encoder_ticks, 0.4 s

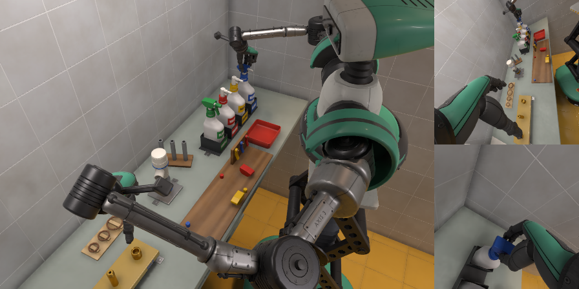R joints 55 81 -62 92 52 -103 120, 377 -581 1051, -1 -1 -100, -37 -93 2, 21, tips 14 28 124, 24 64 125, 5 64 124, -10 43 56, -22 42 51. L joints 71 71 -39 77 110 -103 -57, 436 425 1258, 0 0 -100, -35 94 0, 96, tips 15 12 123, 21 -106 124, 4 -106 125, -13 -107 122, -28 -104 102. Torso joints 392. Base. Camera 156 784 1823, 19 -72 -67, -97 -24 -2
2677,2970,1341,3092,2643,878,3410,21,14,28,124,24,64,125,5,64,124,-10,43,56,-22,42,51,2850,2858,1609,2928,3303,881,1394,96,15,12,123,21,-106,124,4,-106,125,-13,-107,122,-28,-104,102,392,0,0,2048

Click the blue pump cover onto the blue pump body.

2682,2978,1348,3108,2648,865,3397,7,19,58,112,21,49,120,6,49,118,-11,42,56,-22,42,51,2850,2860,1610,2927,3304,880,1392,96,15,12,123,21,-106,124,4,-106,125,-13,-107,122,-28,-104,102,392,0,0,2048
